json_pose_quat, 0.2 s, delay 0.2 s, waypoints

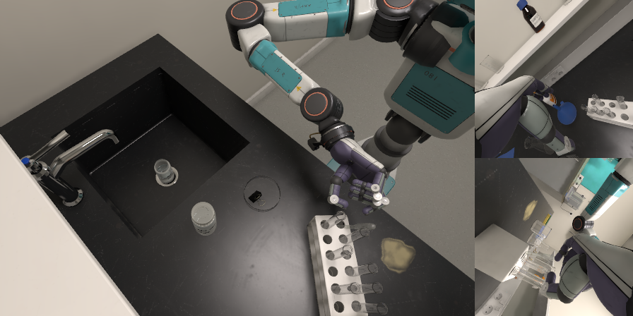R 479 24 369, 88 45 -16, -45 89 2, 10, tips 18 27 104, 18 68 105, 7 35 85, -9 31 77, -18 31 68. L 559 180 502, 0 0 -100, -100 0 0, 93, tips 15 10 122, 21 -103 119, 4 -105 123, -13 -106 119, -28 -102 98. Camera 760 -22 898, -35 -32 -88, -70 71 2
{"right": {"position": [0.479, 0.024, 0.369], "rotation": [0.629, -0.172, 0.742, 0.157], "gripper": 0.010, "thumb": [0.018, 0.027, 0.104], "index": [0.018, 0.068, 0.105], "middle": [0.007, 0.035, 0.085], "ring": [-0.009, 0.031, 0.077], "little": [-0.018, 0.031, 0.068]}, "left": {"position": [0.559, 0.180, 0.502], "rotation": [0.000, -0.707, 0.707, 0.000], "gripper": 0.093, "thumb": [0.015, 0.010, 0.122], "index": [0.021, -0.103, 0.119], "middle": [0.004, -0.105, 0.123], "ring": [-0.013, -0.106, 0.119], "little": [-0.028, -0.102, 0.098]}}

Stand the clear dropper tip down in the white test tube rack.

{"right": {"position": [0.458, 0.003, 0.389], "rotation": [0.627, -0.171, 0.743, 0.157], "gripper": 0.014, "thumb": [0.017, 0.023, 0.104], "index": [0.017, 0.072, 0.105], "middle": [0.007, 0.036, 0.085], "little": [-0.018, 0.032, 0.069]}, "left": {"position": [0.559, 0.180, 0.501]}}
